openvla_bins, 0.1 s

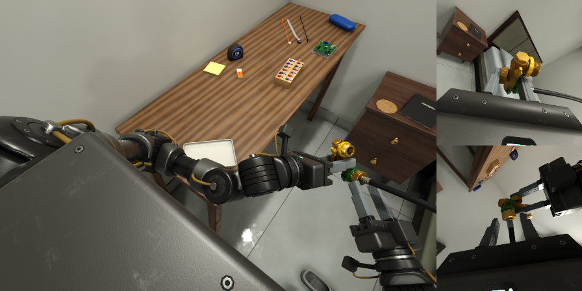R 309 91 484, -5 -84 55, -94 -16 -32, 44. L 280 35 523, 96 -14 26, 29 20 -94, 36. Camera 645, 0 -59 -81

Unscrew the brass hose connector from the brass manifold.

128 124 130 128 128 128 102 128 128 128 128 128 128 0
